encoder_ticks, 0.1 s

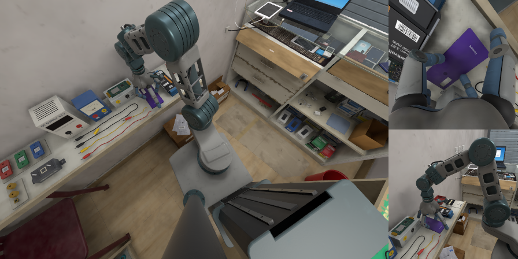R joints 2 -29 12 114 0 53 -73, 532 145 861, 0 0 -100, -17 99 0, 56, tips 0 -38 156, 105 0 152, 0 37 157, -105 0 151. Torso joints 504. Base. Camera -7 137 1452, 35 -18 -92, -45 -89 0
2074,1722,2187,3351,2048,2654,1215,56,0,-38,156,105,0,152,0,37,157,-105,0,151,504,0,0,2048

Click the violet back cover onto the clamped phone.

2073,1724,2171,3339,2049,2682,1215,41,0,-30,154,99,0,155,0,23,152,-100,0,154,504,0,0,2048
